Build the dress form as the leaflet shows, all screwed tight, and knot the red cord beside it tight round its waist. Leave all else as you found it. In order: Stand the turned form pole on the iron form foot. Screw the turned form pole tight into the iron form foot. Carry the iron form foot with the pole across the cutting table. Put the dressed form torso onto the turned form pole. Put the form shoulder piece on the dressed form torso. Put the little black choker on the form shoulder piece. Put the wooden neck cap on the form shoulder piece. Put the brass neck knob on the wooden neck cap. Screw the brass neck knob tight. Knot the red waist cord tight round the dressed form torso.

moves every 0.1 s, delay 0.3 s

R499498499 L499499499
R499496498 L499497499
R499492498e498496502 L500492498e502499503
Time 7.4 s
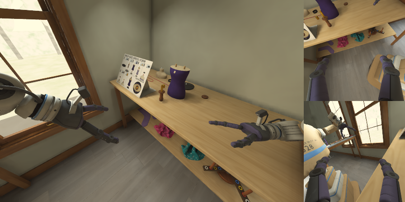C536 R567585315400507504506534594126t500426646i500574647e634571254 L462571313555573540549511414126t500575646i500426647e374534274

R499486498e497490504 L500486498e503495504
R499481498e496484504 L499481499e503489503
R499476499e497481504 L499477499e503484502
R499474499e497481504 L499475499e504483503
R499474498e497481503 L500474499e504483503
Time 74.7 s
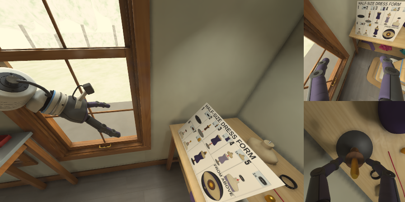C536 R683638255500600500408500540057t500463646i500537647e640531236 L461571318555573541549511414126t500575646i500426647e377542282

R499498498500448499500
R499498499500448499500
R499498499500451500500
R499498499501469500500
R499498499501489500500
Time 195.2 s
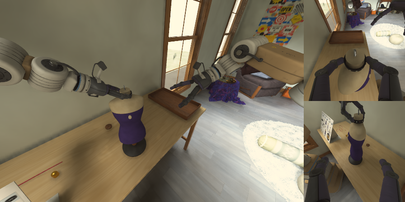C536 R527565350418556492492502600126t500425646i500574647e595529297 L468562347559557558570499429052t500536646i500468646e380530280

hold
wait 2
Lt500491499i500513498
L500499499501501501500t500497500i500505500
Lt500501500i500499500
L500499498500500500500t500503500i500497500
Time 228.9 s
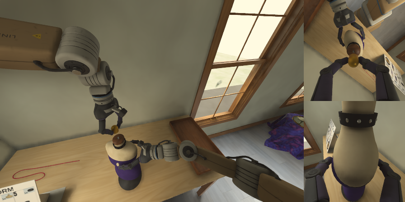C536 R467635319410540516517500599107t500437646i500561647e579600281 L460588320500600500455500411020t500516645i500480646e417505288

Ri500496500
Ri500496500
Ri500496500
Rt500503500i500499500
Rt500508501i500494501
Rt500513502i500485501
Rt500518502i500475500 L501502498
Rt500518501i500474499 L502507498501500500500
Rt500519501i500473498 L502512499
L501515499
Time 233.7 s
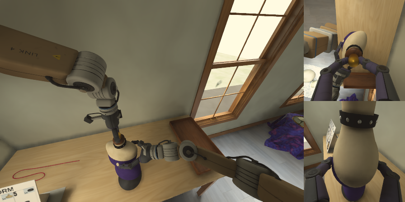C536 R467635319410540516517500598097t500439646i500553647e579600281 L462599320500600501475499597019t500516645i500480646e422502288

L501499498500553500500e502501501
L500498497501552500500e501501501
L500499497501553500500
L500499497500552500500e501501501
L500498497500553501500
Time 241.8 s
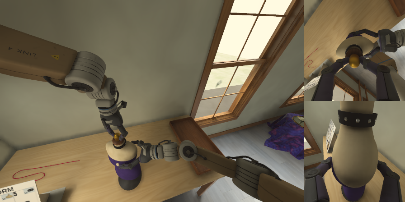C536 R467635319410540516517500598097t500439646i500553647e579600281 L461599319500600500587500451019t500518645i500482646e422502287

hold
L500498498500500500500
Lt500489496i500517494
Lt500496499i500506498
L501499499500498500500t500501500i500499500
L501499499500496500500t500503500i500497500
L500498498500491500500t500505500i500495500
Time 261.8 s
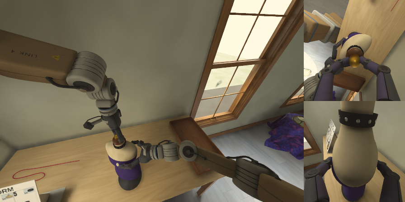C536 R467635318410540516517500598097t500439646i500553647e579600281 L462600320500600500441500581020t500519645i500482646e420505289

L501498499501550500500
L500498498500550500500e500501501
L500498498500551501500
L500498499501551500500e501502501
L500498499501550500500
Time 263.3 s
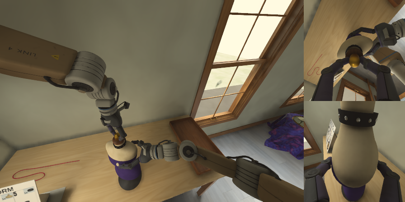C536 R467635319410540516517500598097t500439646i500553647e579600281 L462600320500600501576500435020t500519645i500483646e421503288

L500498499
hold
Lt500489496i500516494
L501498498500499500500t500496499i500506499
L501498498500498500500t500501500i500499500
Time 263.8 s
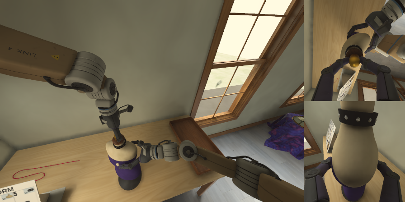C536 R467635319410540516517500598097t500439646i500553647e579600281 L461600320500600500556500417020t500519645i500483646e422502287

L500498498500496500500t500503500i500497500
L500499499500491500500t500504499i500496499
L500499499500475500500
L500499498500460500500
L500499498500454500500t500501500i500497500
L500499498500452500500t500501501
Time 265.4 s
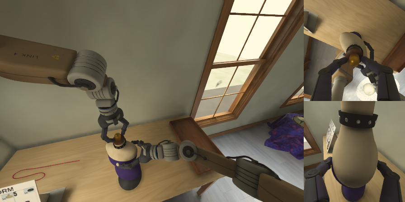C536 R467635319410540516517500599097t500439646i500553647e579600281 L462599320500600500565500576034t500525646i500475647e417510292

L500499498500452500500
L501498498500455500500
L501499499500472500500
L500499499500490500500
hold
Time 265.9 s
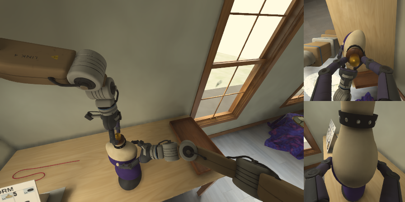C536 R467635319410540516517500599097t500439646i500553647e579600281 L461599319500600500480500598034t500525646i500475647e416512293

hold
L500499498t500495500i500505500
hold
L500499499500501500500t500495500i500505500
L500499499500502500500t500495500i500505500
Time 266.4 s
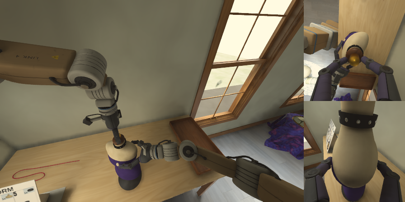C536 R467635319410540516517500599097t500439646i500553647e579600281 L461599320500600500456500590034t500525646i500475647e416513294

L501499498500504500500t500497500i500501500
L501499498500507500500t500488495i500518493
L500499498500512500500t500477489i500534482e504496499
L500498498500517500500t500469482i500545471
L500498498501519500500t500470483
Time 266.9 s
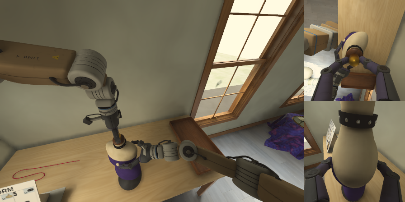C536 R467635319410540516517500599097t500439646i500553647e579600281 L462599320500600500460500592024t500520647i500480647e416513294

L500498499501520500500
L500498499500519500500t500471484
L501498499500519501500
L501498499500519501500
L501498498500520500500
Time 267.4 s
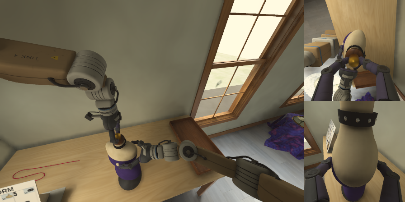C536 R467635319410540516517500598097t500439646i500553647e579600281 L461600320500600500493500600019t500517645i500482646e416511293

L500498498500520500500
L500498498501519500500
L500498498501514500500
L500498498500509500500
L500498499500507500500
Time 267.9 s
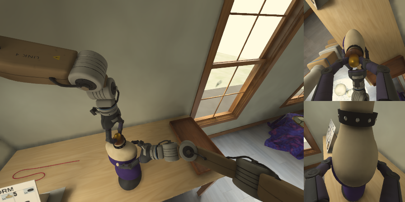C536 R467635319410540516517500598097t500439646i500553647e579600281 L461600320500600500529500596019t500517645i500482646e418510292

L500498499500507500500
L500498498500507500500
R500499499500500500500 L500499498500500500500
hold
hold
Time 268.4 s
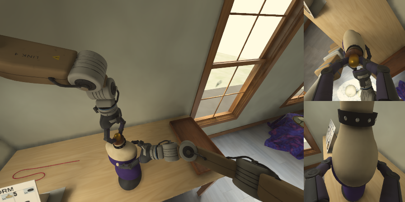C536 R467635319410540516518500598097t500439646i500553647e579600281 L461600320500600500544500590019t500517645i500482646e418510292

hold
hold
L500498499500503500500
L500498499500506500500
L501498498500506500500
L501498498501507500500
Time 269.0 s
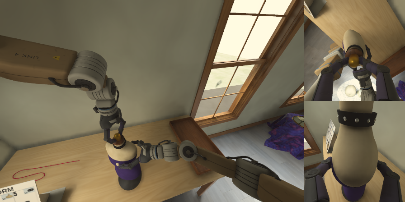C536 R467635319410540516518501598097t500439646i500553647e579600281 L461600320500600500544500590019t500517645i500482646e418510292

L500498499501507500500
L500498499500507500500
L500498498500507500500
L500498498500507500500
L500498498500505500500
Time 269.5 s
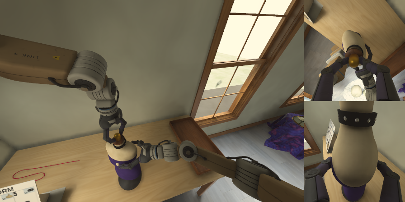C536 R467635319410540516518501598097t500439646i500553647e579600281 L461600320500600500554500584019t500517645i500482646e418509292

L500498499500503500500
L500499499500503500500
L501499498500503500500
L501498498500503500500
L500498498501503500500
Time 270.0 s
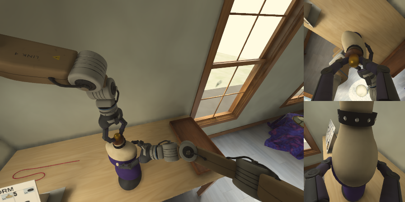C536 R467635319410540516518501598097t500439646i500553647e579600281 L461600320500600500561500579019t500517645i500482646e418509292

L500498498501503500500
L500498498500503500500
L500498499500503500500
L500498499500503500500
L500498498500503500500
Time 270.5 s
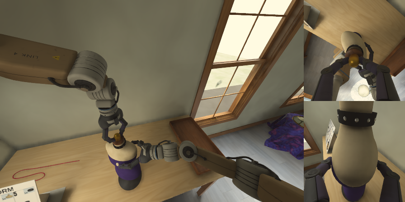C536 R467635319410540516518501598097t500439646i500553647e579600281 L461600319500600500564500577019t500517645i500482646e418509292

L500499498500503500500
L500498498500503500500
L500498498500503500500
L501499499500504500500
hold
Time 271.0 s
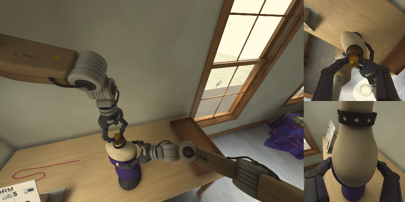C536 R467635319410540516518501598097t500439646i500553647e579600281 L461600320500600500567500574019t500517645i500482646e418509292

L500498498501503500500
L500498498501504500500
hold
L500498499500503500500
L500498498500503500500
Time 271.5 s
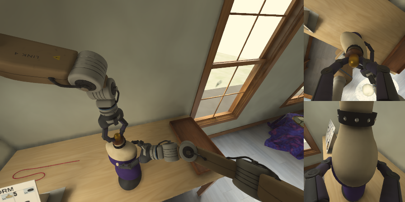C536 R467635319410540517518501598097t500439646i500553647e579600281 L461600320499600500570500571019t500517645i500482646e418509291

L500498498500503500500
L500498498500504500500
hold
L500499499500503500500
L501499499500504500500
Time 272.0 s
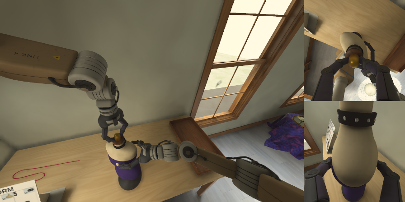C536 R467635319410540517518501598097t500438646i500553647e579600281 L461600320499600500573500568019t500517645i500482646e418508291

L501498498
L500498498500503500500
L500498498500504499500
hold
L500498498501503500500
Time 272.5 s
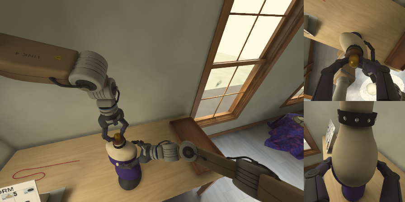C536 R467635319410540517519501598097t500438646i500553647e579600281 L461600320499600500576501565019t500517645i500482646e419508291

L500498498501504500500
L500498499500504500500
L500499499500503500500
L500499498500503500500
L501498498500504500500
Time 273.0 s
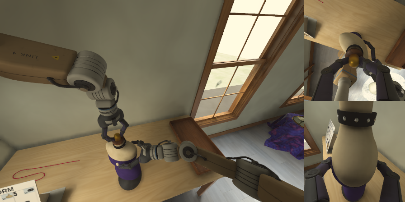C536 R467635319410540517519501598097t500438646i500553647e579600281 L461600320500600500579500562019t500517645i500482646e418508291

R500499499500500500500 L500499499500500500500
hold
hold
hold
hold
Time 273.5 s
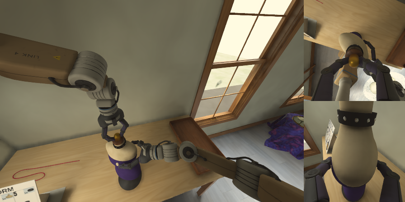C536 R466635319410540517519501598097t500438646i500552647e579600281 L461600320500600500579500561019t500517645i500482646e419508291

Rt500518501i500476499
Rt500514502i500479501
Rt500505503i500494504
Rt500494502i500509503
Rt500489500i500515500
R500499499t500492499i500520497
Rt500494499
Rt500495499
Rt500496499
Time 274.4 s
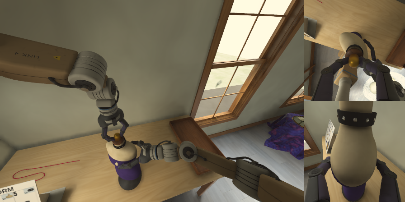C536 R467635319410540517519501598110t500433648i500559650e579600281 L461600320500600500579500561019t500517645i500482646e418508291

R501498498t500498499i500501500
R504496498t500501500
R509493497
R518489495
R525485493
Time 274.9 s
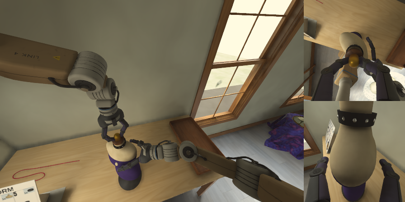C536 R467635319410540517519501598126t500425646i500574646e579600281 L461600320500600500580500560019t500517645i500482646e418508291

R530481492
R533480493
R531481493
R529482493
R521486495 L500498498
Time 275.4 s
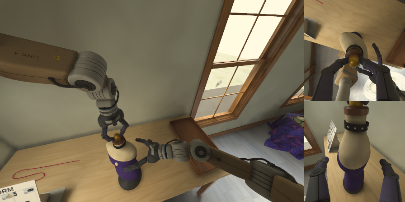C536 R478629316410541517519501598126t500426646i500574647e591598279 L461600320500600500580500560019t500517645i500482646e418508291

R513491496e513491500
R506495497
hold
Lt500472485i500544471
R499499499
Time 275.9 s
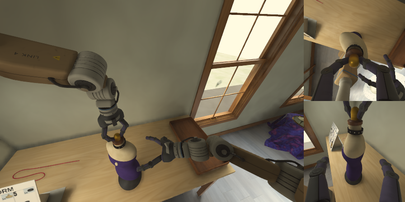C536 R491621314410541517519501598126t500426646i500574647e603594277 L461600320500600500580500560019t500517645i500482646e418508291

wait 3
R499499499
hold
hold
L500498499500497500500
L500498499500494500500
L499498498500490500500
L499498498501485500500
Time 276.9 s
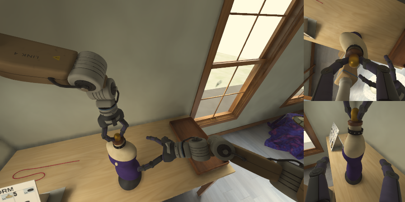C536 R491621314410540517519501598126t500426646i500574647e604593277 L461600320500600500580500560019t500517645i500482646e418508291

L500499498501482500500
L500499498500481500500
L499498499500481500500
L499498499500480500500
L500498498500480500500
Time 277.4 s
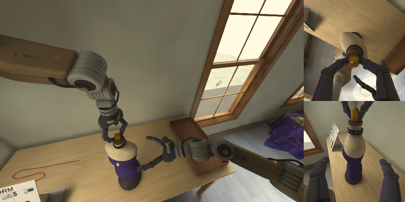C536 R491621314410540517519501598126t500426646i500574647e604593277 L461600319500600500564500577018t500517645i500482646e418509292

L500498498500481500500
L500498498500481500500
L500498499500481500500
L499499499501484500500
L499499498501487500500
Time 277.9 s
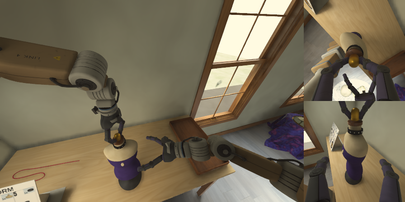C536 R491621314410540517519501598126t500426646i500574647e604593277 L461600319500600500532500595018t500517645i500482646e417511293

L500498498500491500500
L500498499500495500500
hold
hold
hold
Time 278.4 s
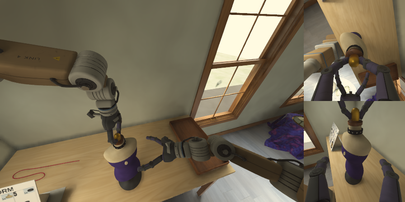C536 R491621314410540517519501598126t500426646i500574647e604593277 L461600320500600500505500600018t500517645i500482646e416513293

hold
L499498498
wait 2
Lt500476489i500538479
Lt500485495i500530486
Lt500507505i500505502
Lt500537506i500466506
Lt500550501i500455503
Lt500545497i500448498
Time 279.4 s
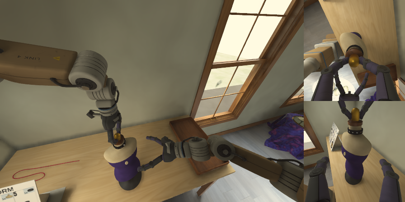C536 R491621314410540517519501598126t500426646i500574647e604593277 L461600320500600500504500600019t500518645i500482646e416513293

Lt500526494i500466494
Lt500511497
Lt500503499i500492498
Lt500501499
Lt500501500
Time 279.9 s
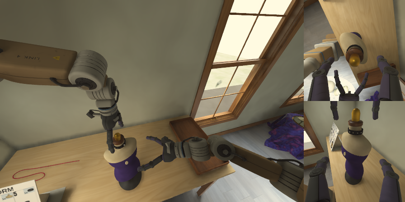C536 R491621314410540517519501598126t500426646i500574647e604593277 L461600320500600500503500600120t500570648i500434649e416513293

R500499498501500500500t500505500i500494500 L499497498t500496500i500506500
R502499498505499499500t500512500i500488500 L499493498500501500500t500487500i500512500
R505500497510498498500i500488500 L499487498500502500500t500488500i500511500
R510502495519496497500t500510500i500489500 L498478499500504499500t500490499i500510499e500486492
R514503494527494496500t500507500i500489500 L495472501500505498500t500494499i500511499e497481487
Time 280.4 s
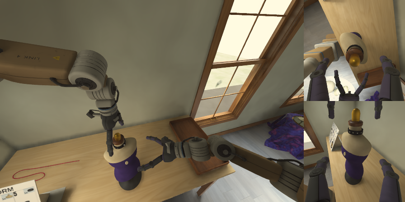C536 R491621314410540517519500598126t500427646i500573647e604593277 L461599320500600500503500600126t500574646i500427647e416512293

R517504494532494494500t500506500i500489500 L486477505500504495500t500495500i500511500e485488488
R519506494535494492500t500505500i500489500 L476487510500501491500t500495500i500512500
R519506494536494490500t500506499i500489499 L464504515501496487500t500494500i500513497
R519506495536494489500t500507500i500489495 L455519518502493485500t500493500i500512494
R519506495536494487500t500508499i500488490 L451527518503489484500t500492500i500513488
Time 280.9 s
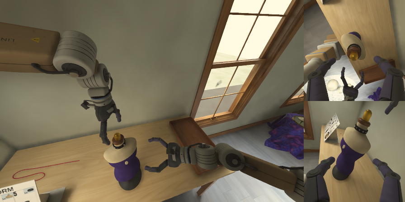C536 R497622312411538525509461592095t500442647i500555647e610593271 L458589321503600500510499599096t500558646i500446646e412506288

R520506494535495486500t500508499i500487485 L452531516503487483500t500492500i500512487
R521505493534495485500t500508496i500489488 L453532514505486483500t500492497i500511490
R522505493534495483500t500508494i500490493 L453533512506484484500t500492493i500510495
R522504493533496482500t500508491i500490498e511495485 L454532510507484485500t500492490i500510498
R522505494532496481500t500512487 L454533509509484486500t500488487i500513499
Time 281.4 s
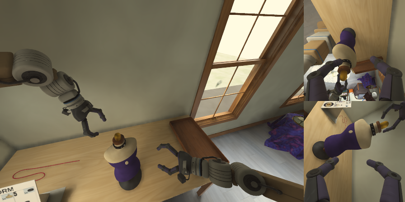C536 R509626310416535540486413547066t500453646i500536638e620593259 L436599331531595506494495600065t500547646i500466636e384521281

R522505494532496479500t500510490 L453534508511484487500t500489490i500506499e474532465
R522504493531496478500t500508494i500495500 L453532507513485489500t500491494i500505500e481528468
R522504493529496477500t500505498 L457527504514487492500t500494498i500503500
R523504494529496475500t500505500 L460525502514489494500t500495499
R522503494527496475500t500505500 L472516501511493496500t500495500
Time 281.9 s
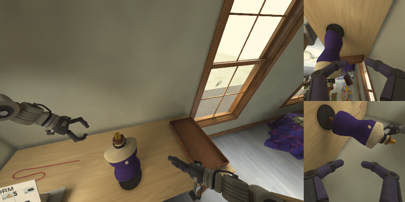C536 R522629308424534555452413487037t500469632i500523631e626591249 L411618338551580531463487592034t500531632i500481631e364541263

R523504494526497474500i500498499 L483509501508495498500t500493500
R521503494524497475500t500505498i500494497 L494503501505497500500
R519502494521497476500t500502500i500499500 L499500499t500495500
R514502495515498482500t500503499i500495498 Lt500496500
R509501496510499489500t500502501i500503501 Lt500499499i500505498
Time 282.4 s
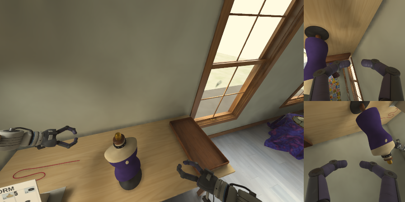C536 R534632306435534568425460448026t500476630i500519631e630589241 L392630340551566555447474580023t500523630i500484631e360551253

R504499498505499495500 Lt500498500i500501500
R501499499 Lt500498499i500505498
Lt500499500i500498501
hold
hold
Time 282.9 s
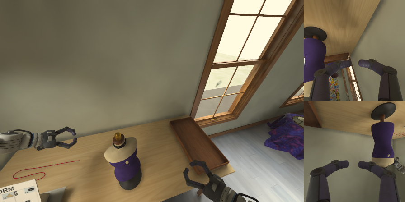C536 R540633304442534574421497439020t500480630i500517630e630588237 L391630340550565557446472579015t500517630i500486630e360551252

L501498499
L502498500
R502499499
L502499499
hold
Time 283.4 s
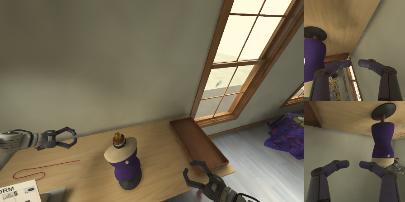C536 R540633304442534574421498439021t500481630i500519630e630588237 L391630340550565557446472579015t500516630i500484631e360551252

L501498499
hold
B499501497
B495505489
R500499498 B490510478
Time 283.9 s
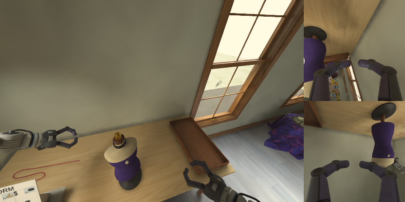C536 R541633304442534574421497439021t500481630i500519630e630588237 L391630341550565557446472579016t500516630i500484631e360551252

B486515467
B481520456
B477525447
B474529439
B472533432
